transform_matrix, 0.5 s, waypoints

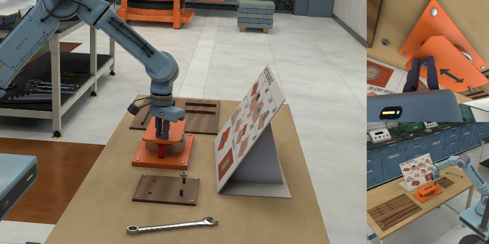R 561 181 82, 0 0 -100, -80 60 0, 16. Base. Camera 771 -1450 641, -8 95 -30, 99 10 4
matrix: -0.598 -0.802 0.003 0.561 -0.802 0.598 0.000 0.181 -0.002 -0.003 -1.000 0.082; gripper: 0.016
base: 0.000 0.000 0.000

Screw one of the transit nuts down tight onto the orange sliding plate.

matrix: -0.979 0.205 0.012 0.569 0.205 0.979 -0.010 0.184 -0.013 -0.007 -1.000 0.082; gripper: 0.000
